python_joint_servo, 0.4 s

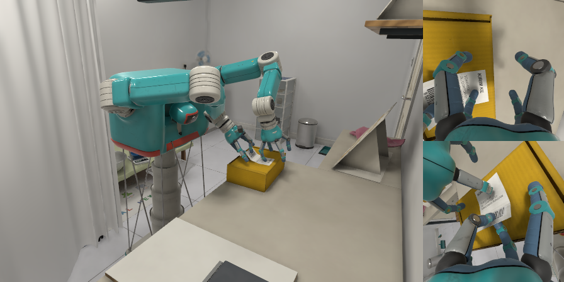R joints 108 9 -99 111 -134 76 126, 379 101 904, 67 24 -70, -69 -15 -71, 0, tips 0 -5 123, 76 0 122, 0 6 123, -77 0 122. L joints 106 37 -104 101 -93 75 131, 481 140 906, 25 26 -93, 64 68 36, 93, tips 0 54 124, 54 0 123, 0 -53 123, -54 0 124. Torso joints 406. Base. Camera 804 -855 1327, -51 79 -34, 84 55 2
right.servo_j([1.891, 0.150, -1.727, 1.944, -2.337, 1.328, 2.193])
right.gripper.move(0.000)
right.move_thumb(0.000, -0.005, 0.123)
right.move_index(0.076, 0.000, 0.122)
right.move_middle(0.000, 0.006, 0.123)
right.move_ring(-0.077, 0.000, 0.122)
left.servo_j([1.855, 0.654, -1.820, 1.763, -1.619, 1.302, 2.284])
left.gripper.move(0.093)
left.move_thumb(0.000, 0.054, 0.124)
left.move_index(0.054, 0.000, 0.123)
left.move_middle(0.000, -0.053, 0.123)
left.move_ring(-0.054, 0.000, 0.124)
torso.move(0.406)
base.move(0.000, 0.000, 0.000)

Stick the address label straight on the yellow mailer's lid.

right.servo_j([1.891, 0.149, -1.725, 1.941, -2.338, 1.324, 2.190])
right.gripper.move(0.017)
right.move_thumb(0.000, -0.017, 0.123)
right.move_index(0.085, 0.000, 0.117)
right.move_middle(0.000, 0.019, 0.122)
right.move_ring(-0.086, 0.000, 0.117)
left.servo_j([1.851, 0.643, -1.831, 1.762, -1.632, 1.303, 2.296])
left.gripper.move(0.107)
left.move_middle(0.000, -0.065, 0.122)
